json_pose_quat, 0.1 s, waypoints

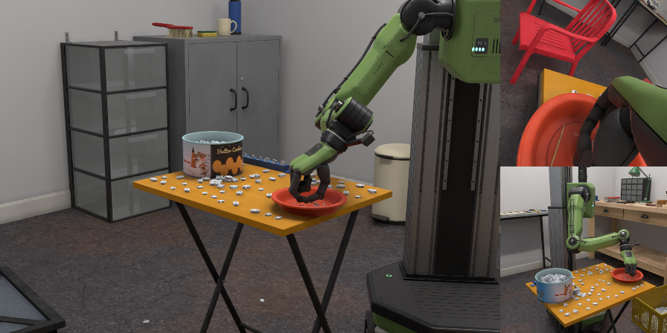R 448 -441 17, 1 -4 -100, 38 -92 4, 0, tips 18 39 106, 19 51 108, 7 43 67, -10 42 60. Base. Camera 1833 -432 444, -97 -10 -24, -10 99 1
{"arm": {"position": [0.448, -0.441, 0.017], "rotation": [0.021, 0.981, 0.195, 0.003], "gripper": 0.000, "thumb": [0.018, 0.039, 0.106], "index": [0.019, 0.051, 0.108], "middle": [0.007, 0.043, 0.067], "ring": [-0.010, 0.042, 0.060]}, "base": [0.000, 0.000, 0.000]}

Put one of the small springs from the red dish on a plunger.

{"arm": {"position": [0.448, -0.442, 0.034], "rotation": [0.018, 0.980, 0.197, 0.003], "thumb": [0.018, 0.042, 0.105], "index": [0.020, 0.049, 0.107], "middle": [0.007, 0.043, 0.068]}}
